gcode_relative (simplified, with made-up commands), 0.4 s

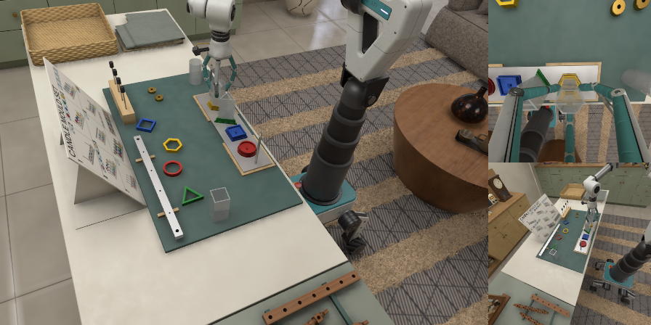R 421 -249 871, -1 0 -100, -52 -86 1, 41, tips 0 -27 199, 23 14 199, -23 14 200. Base. Camera 893 729 1664, -37 -58 -73, -89 44 10

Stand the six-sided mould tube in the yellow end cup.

G91 G1 X0.0 Y0.0 Z0.0 A0.0 B0.0 C0.0 S48.4
M100 (thumb) 0.0 -18.4 3.8
M100 (index) 24.5 13.8 6.7
M100 (middle) -24.5 14.6 6.7
